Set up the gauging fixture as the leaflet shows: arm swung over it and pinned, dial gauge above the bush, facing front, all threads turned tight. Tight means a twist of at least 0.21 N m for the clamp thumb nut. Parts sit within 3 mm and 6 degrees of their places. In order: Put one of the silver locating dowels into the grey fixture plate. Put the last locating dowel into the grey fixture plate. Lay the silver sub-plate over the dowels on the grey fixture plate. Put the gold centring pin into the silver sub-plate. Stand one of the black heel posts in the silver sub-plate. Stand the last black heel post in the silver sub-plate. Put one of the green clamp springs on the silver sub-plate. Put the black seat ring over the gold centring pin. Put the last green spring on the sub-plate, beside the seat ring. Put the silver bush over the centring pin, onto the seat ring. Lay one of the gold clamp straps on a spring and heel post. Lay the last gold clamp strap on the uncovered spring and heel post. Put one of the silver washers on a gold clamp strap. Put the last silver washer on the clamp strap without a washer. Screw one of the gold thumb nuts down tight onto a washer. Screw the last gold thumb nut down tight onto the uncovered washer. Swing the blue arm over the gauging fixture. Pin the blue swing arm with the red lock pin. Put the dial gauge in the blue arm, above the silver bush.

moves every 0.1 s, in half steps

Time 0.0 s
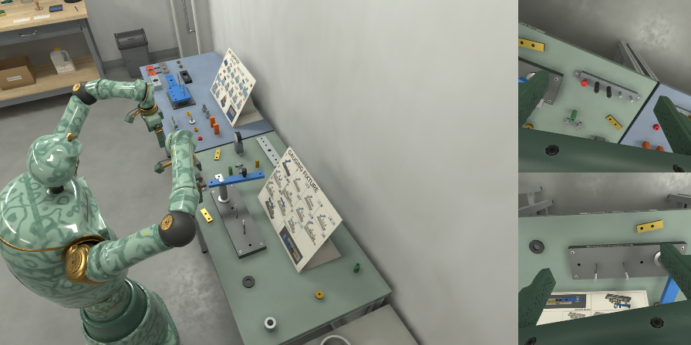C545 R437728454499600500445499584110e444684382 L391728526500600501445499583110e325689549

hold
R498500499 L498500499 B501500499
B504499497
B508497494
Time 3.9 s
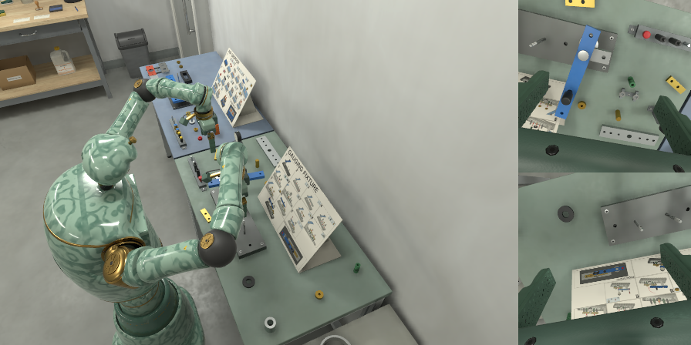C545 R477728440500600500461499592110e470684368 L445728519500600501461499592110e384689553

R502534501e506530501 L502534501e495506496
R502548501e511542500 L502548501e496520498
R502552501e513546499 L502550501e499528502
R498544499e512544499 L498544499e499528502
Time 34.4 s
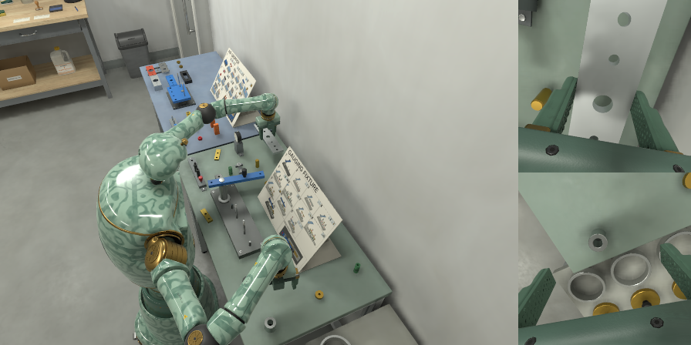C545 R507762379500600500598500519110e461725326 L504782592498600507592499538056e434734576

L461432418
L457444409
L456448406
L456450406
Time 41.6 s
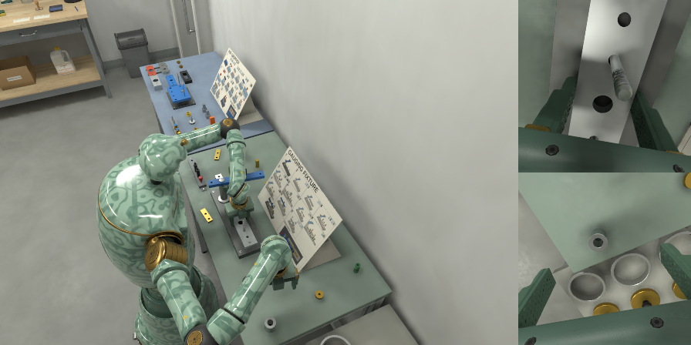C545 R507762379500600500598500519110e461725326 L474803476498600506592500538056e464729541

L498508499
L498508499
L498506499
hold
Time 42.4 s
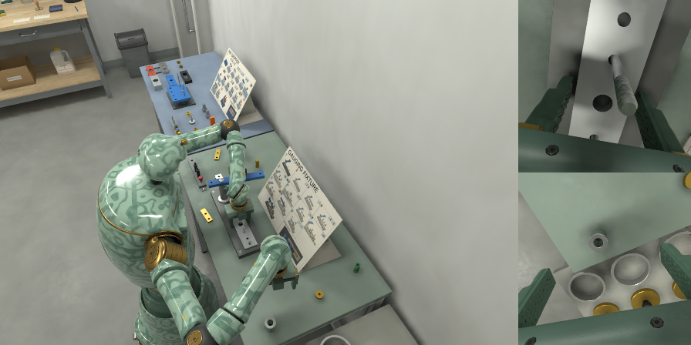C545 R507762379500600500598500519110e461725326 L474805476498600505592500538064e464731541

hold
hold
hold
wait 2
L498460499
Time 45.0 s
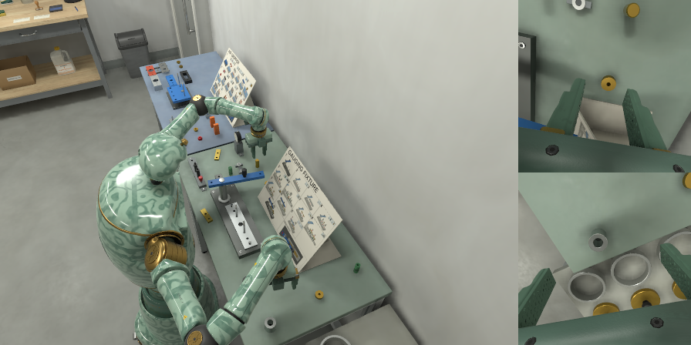C545 R507762379500600500598500519110e461725326 L494775550500600501593500538041e428727579

L489572584
L490578578498500499500
L491576568
L492550542
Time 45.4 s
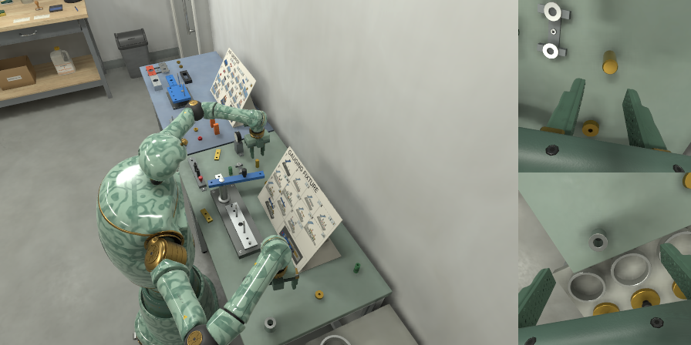C545 R507762379500600500598500519110e461725326 L492790565499600499593501538041e422736583

hold
hold
hold
L501520498501498498500
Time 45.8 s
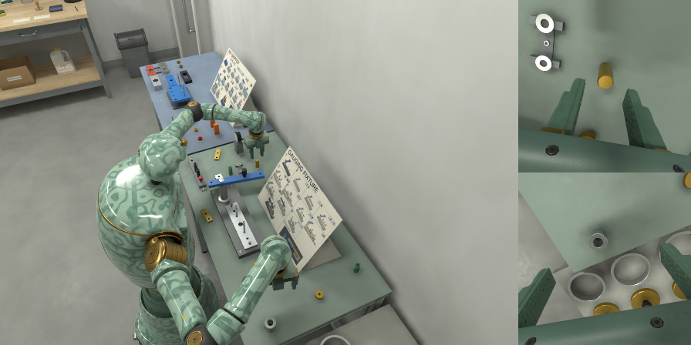C545 R507762378500600500598500519110e461725326 L491794568500600499593500537041e421737583

L501540498
L499542498
L500530500
L500526500
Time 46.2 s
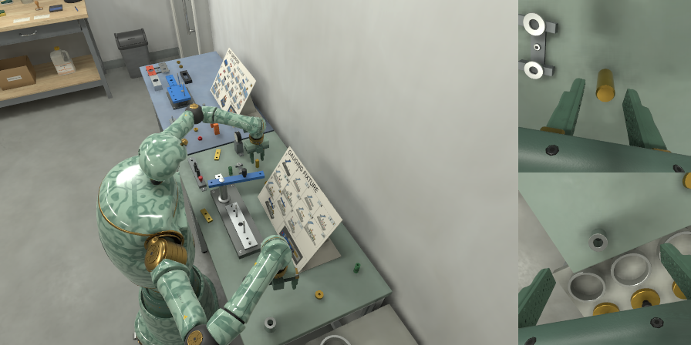C545 R507762379500600500598500519110e461725326 L492802568500600499592500538041e421741583

L498522499
L498514499
hold
hold
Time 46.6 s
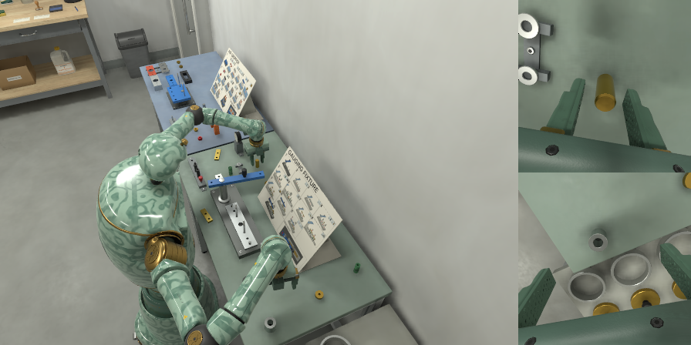C545 R507762379500600500598500519110e461725326 L491805568501600499592500538041e421742583

L498498499500500500460
hold
hold
hold
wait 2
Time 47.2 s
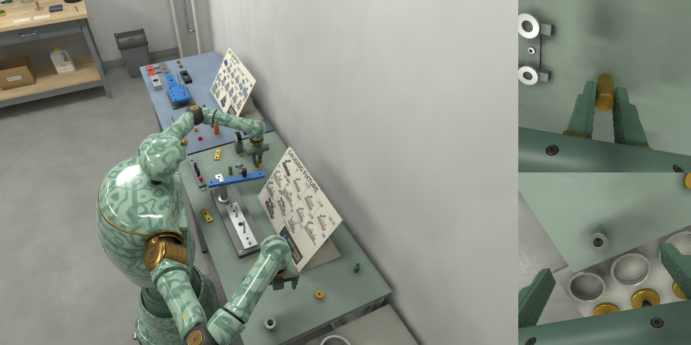C545 R507762379500600500598500519110e461725326 L491805568501600499592500538019e421742583

L501464488
L503428474
L506412450
L509416432
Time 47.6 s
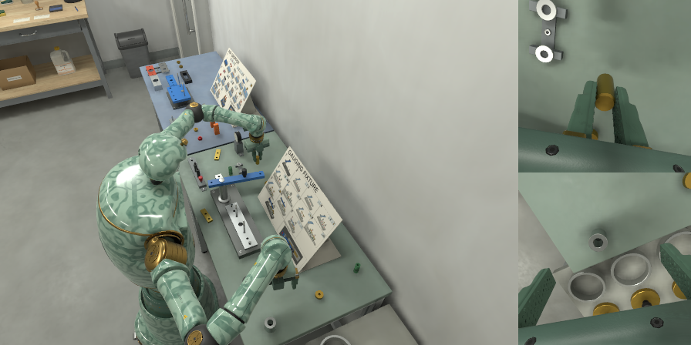C545 R507762379500600500598500519110e461725326 L492794563501600500592499538019e422737582

L510418422
L511418418
L509418417
L509420417
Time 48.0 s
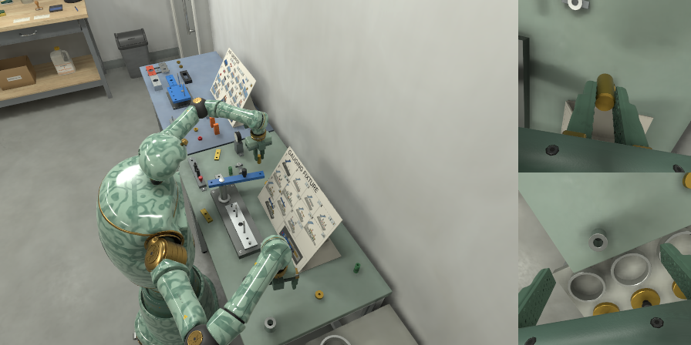C545 R507762379500600500598500519110e461725326 L494777546501600500592499538019e430728578

L509420417
L509422417499502502500
L504428412
L497440406
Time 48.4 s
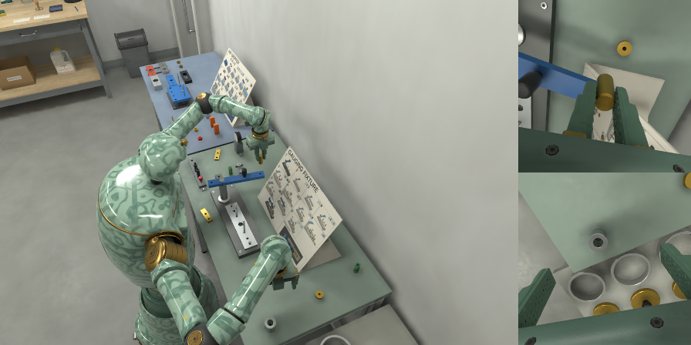C545 R507762379500600500598500519110e461725326 L496761528500600500593500538019e438716570

L485462400
L474486395
L464512398
L459532403
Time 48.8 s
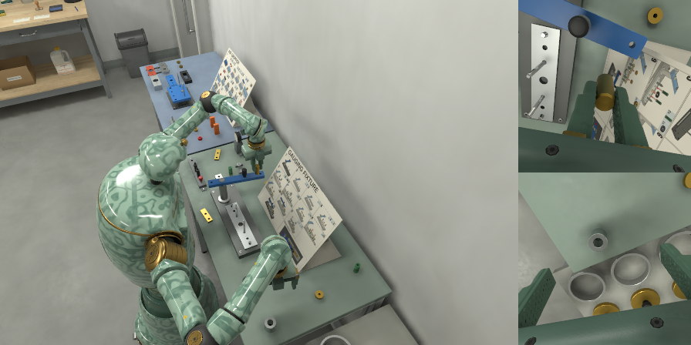C545 R507762378500600500598500519110e461725326 L492757507501600500593499538019e445710561

L453544408
L450548411
L452554414
L457560417
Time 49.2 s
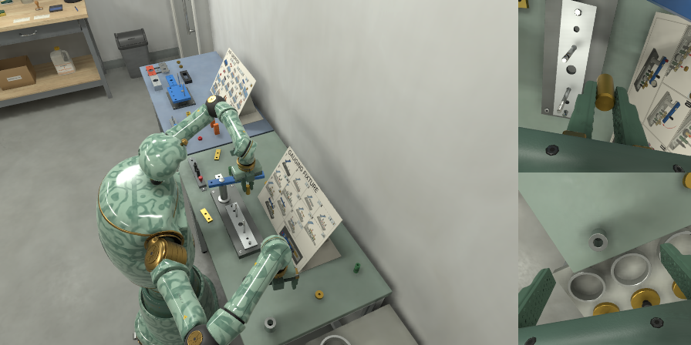C545 R507762379500600500598500519110e461725326 L482768487501600501593499538019e452711553

L460574427
L467586441
L478598461
L486598477
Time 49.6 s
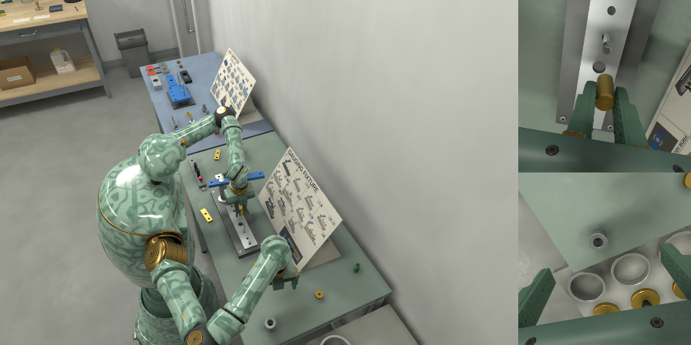C545 R507762378500600500598500519110e461725326 L476786475500600501593499538019e461719544

L493564490
L497522497
hold
hold
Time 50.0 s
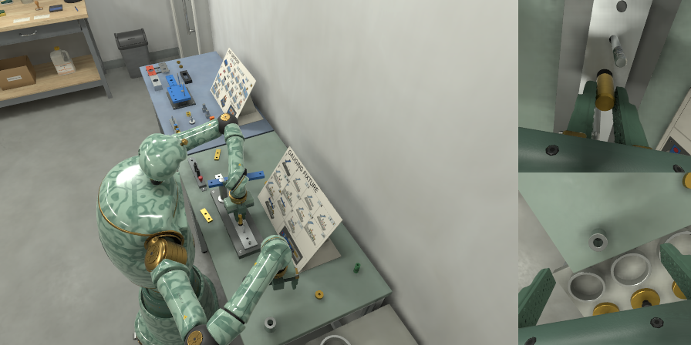C545 R507762379500600500598500519110e461725326 L475794473501600500593499538019e462725543

hold
hold
L500500500
hold
L499500502
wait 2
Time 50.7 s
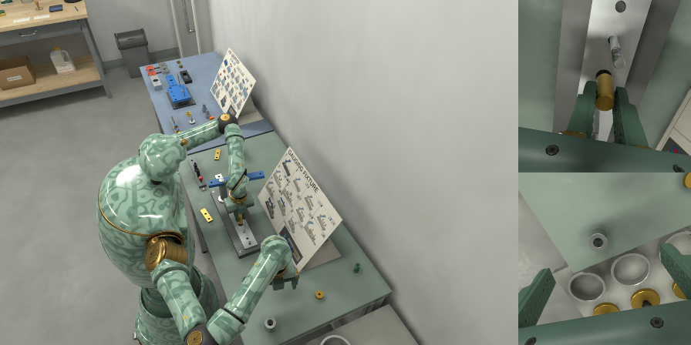C545 R507762379500600500598500519110e461725326 L475794474501600500593499538019e462725543

hold
L498502499
L499506498
L499508498
L498508499499500498500
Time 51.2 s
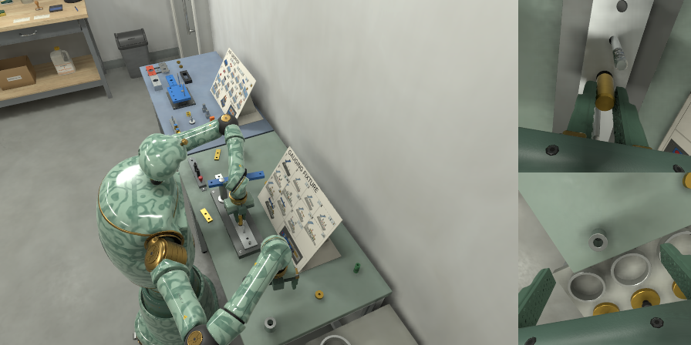C545 R507762379500600500598500519110e461725326 L475795473501600500593500538019e463726543

L498508499
L500506500
L500506500
L500506500
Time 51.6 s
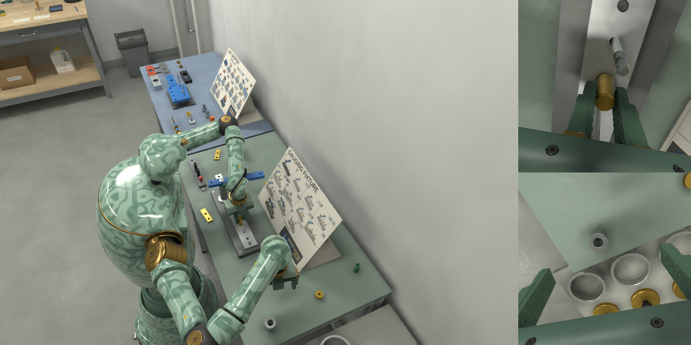C545 R507762379500600500598500519110e461725326 L475797473501600499593499538019e463727543

L500508500
L500508500
L498510499
L498508499
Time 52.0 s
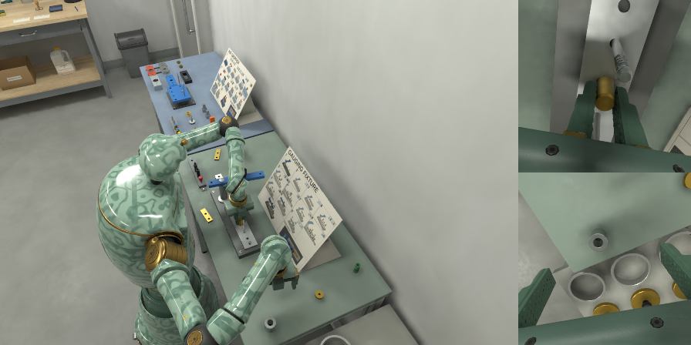C545 R507762379500600500598500519110e461725326 L475799473502600499593499538019e463729543

L500502500500500500510
L500502500500500500509
hold
hold
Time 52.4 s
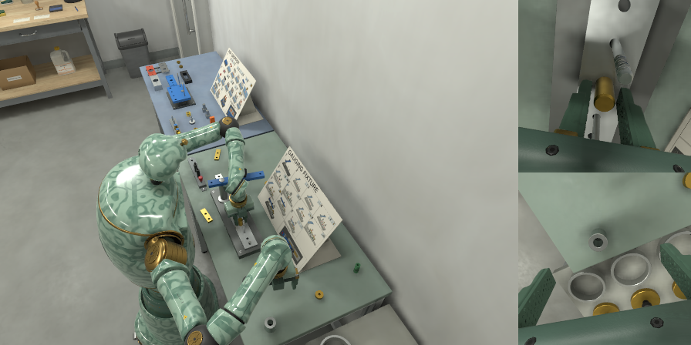C545 R507762378500600500598500519110e461725326 L475800473502600499593499538028e463729543

hold
hold
L498470501
L497440503
L492418512500504500500
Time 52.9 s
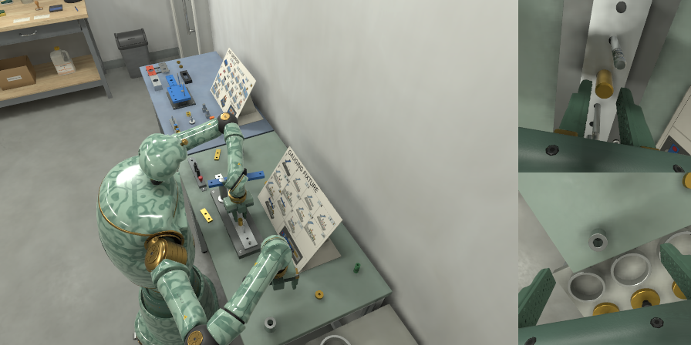C545 R507762378500600500598500519110e461725326 L475792474502600499593499537028e462724543

L486410527500508500511
L475418551499508502500
Re500500500 L463432571501506502500e444464567
L458442584502504501500
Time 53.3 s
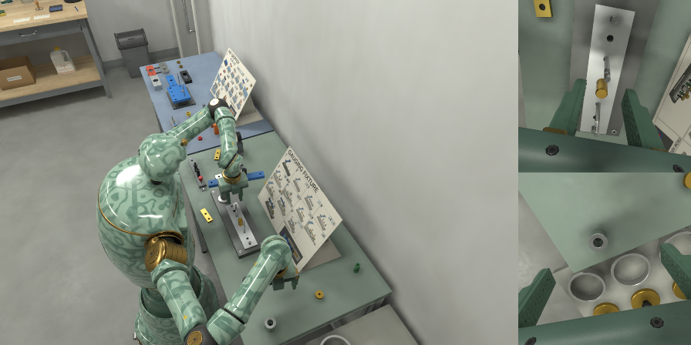C545 R507762379500600500598500519110e461725326 L469775485502600499595499533039e453714554

L457446588502504501500
L454450589501506502500
L456452589501506502500
L461458595502506501500
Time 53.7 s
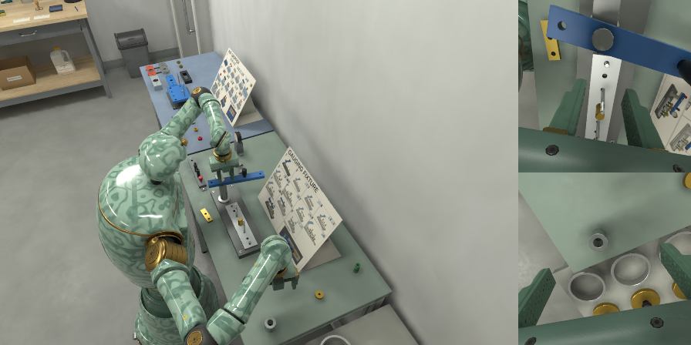C545 R507762378500600500598500519110e461725326 L460765504502600499596499529039e435710570

L465468600502506501500
L473486604501508502500
L482504607503508503500
L495524607504506501500
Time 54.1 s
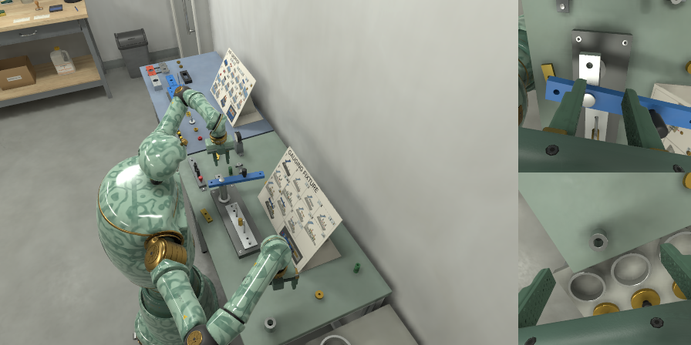C545 R507762379500600500598500519110e461725326 L455763526501600499597499524039e413716583

L504538605502506501500
L511546603502506501500
L514550599504506501500
L514552597504504501500
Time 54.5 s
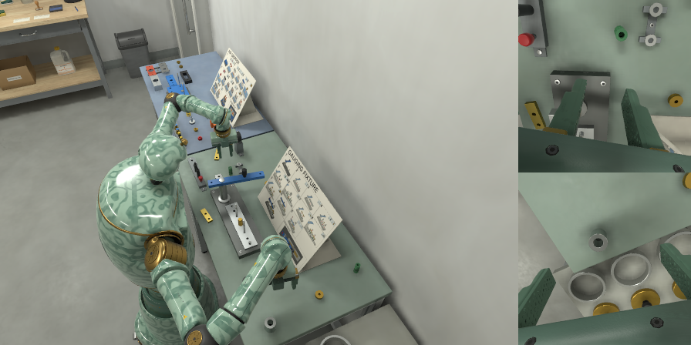C545 R507762379500600500598500519110e461725326 L457773547500600499598500520039e399728588

L512556597502504501500
L512562591502506501500
L509564579502506499500
L505544549502504499500
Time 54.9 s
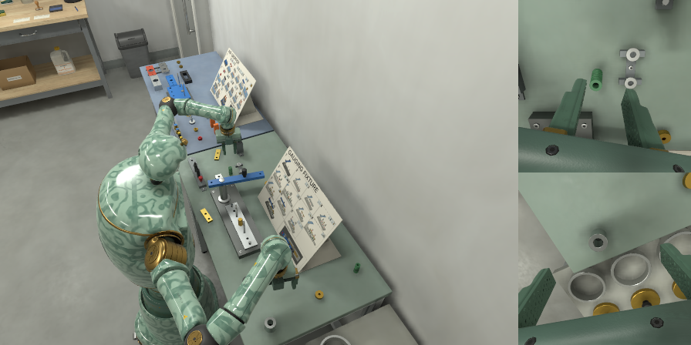C545 R507762379500600500598500519110e461725326 L459785565500600499599500516039e392734588

hold
hold
L500500500
B500500501
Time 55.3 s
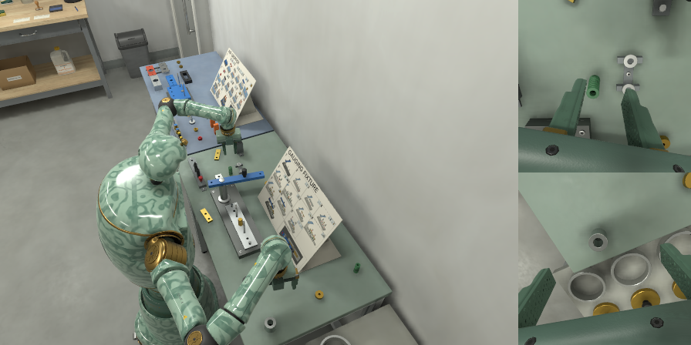C545 R507762379500600500598500519110e461725326 L459786566500600500599500516039e391735588

B500496509
B500488523
B500481539
B500474552
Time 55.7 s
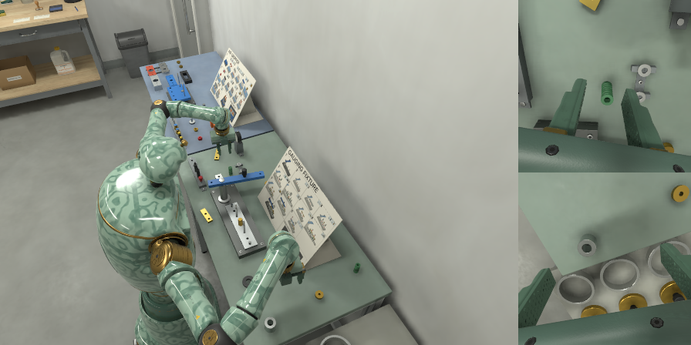C545 R514762383500600500596500527110e470725326 L451786565500600500597500524039e383735584

B501469562
B501466569
B501466571
B501467568
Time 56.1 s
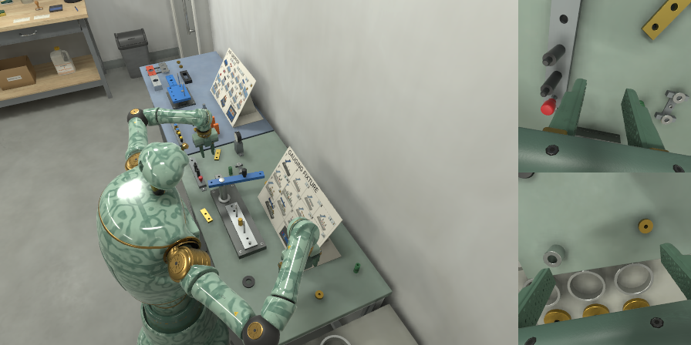C545 R529762396500600500589500546110e496725331 L430786562500600500590500543039e361735567

B501470561
B500475550
B500482535
B500491519
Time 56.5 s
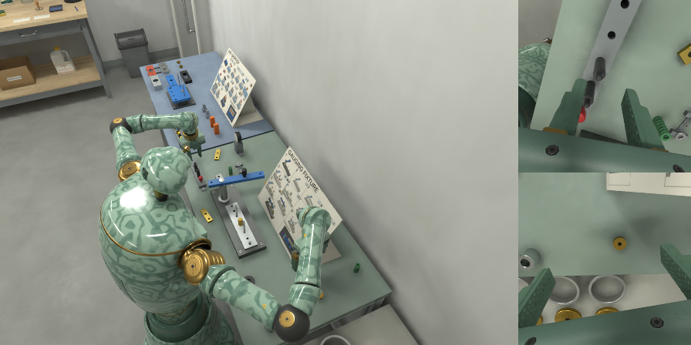C545 R537762406500600500582500557110e515725339 L418786558500600500584500554039e346735552

hold
hold
hold
hold
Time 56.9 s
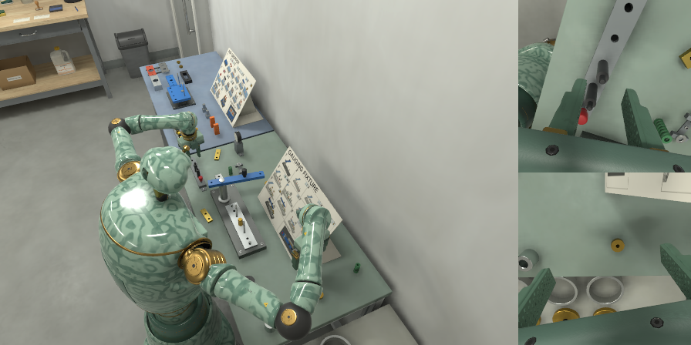C545 R537762407500600500582500557110e516725339 L417786558500600500584500555039e345735551

L500524497
L497550497
L495556496
L498548496
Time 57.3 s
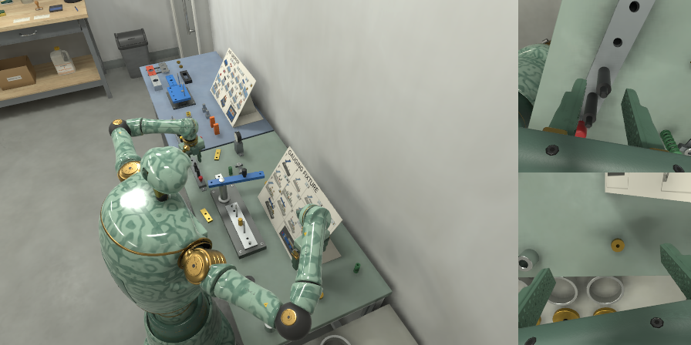C545 R537762407500600500582500557110e516725339 L417795557500600500584500555039e345737551

L500540497
L498532499
L498518499
hold
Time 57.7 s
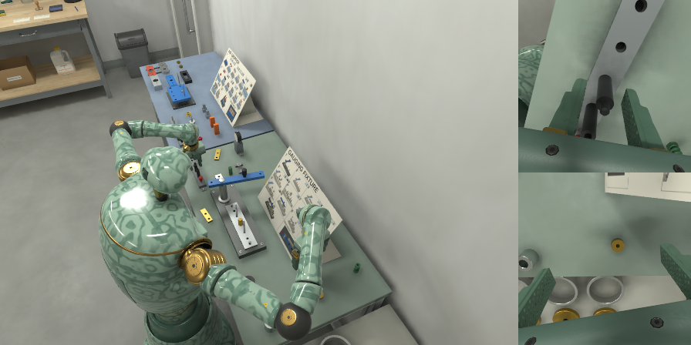C545 R537762407500600500582500557110e516725339 L416801557500600500584500555039e345738551

hold
L500498500500500500462
L500498500
hold
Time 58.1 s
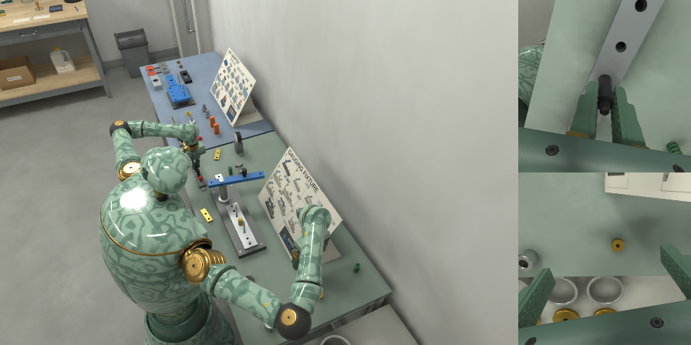C545 R537762407500600500582500557110e516725339 L417801557500600500584500555015e345738551

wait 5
L498498499
hold
L498498499
hold
hold
L498464499
L503428497
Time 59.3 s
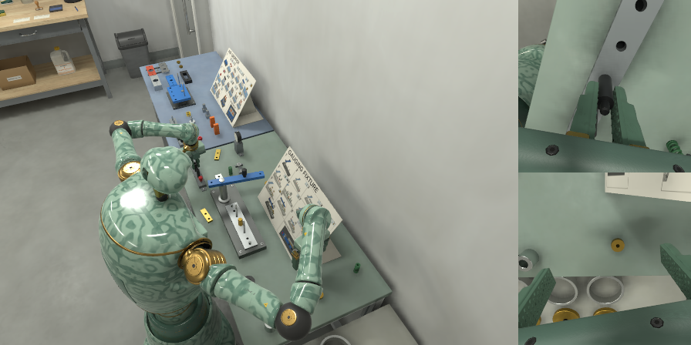C545 R537762407500600500582500557110e516725339 L417798557500600500584500554015e345738550

L520412485
L540414474
L558422462
L568430456e574462523
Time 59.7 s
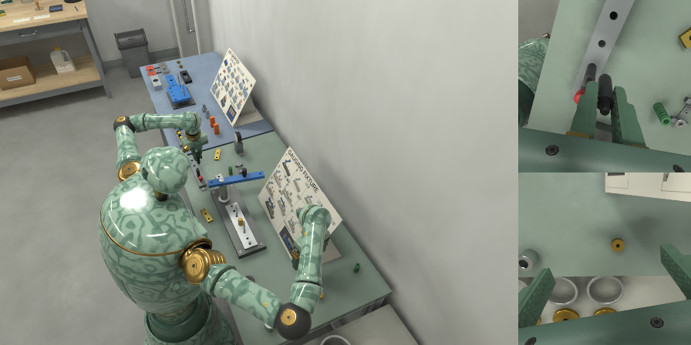C545 R537762407500600500582500557110e516725339 L424781552500600500584500555015e352733553

L572438451e581452518
L574440449e583452512
L575442448498500499500
L575446445
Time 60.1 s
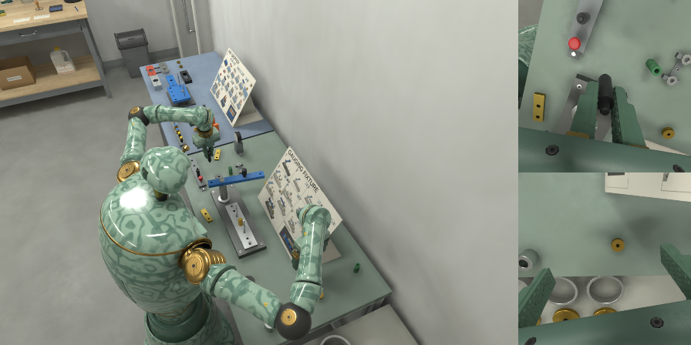C545 R537762407500600500582500557110e516725339 L440768542500600500584500555015e370723556

L571450437
L566456427
L558466418
L552476410
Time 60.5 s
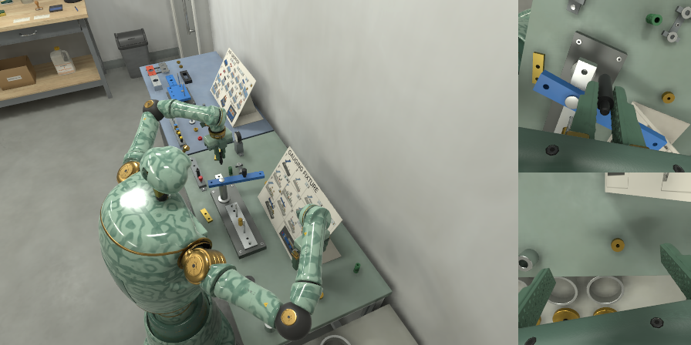C545 R537762407500600500582500557110e516725339 L453759529500600500584500555015e388713554

L543486405
L537494400
L532506399
L530520402
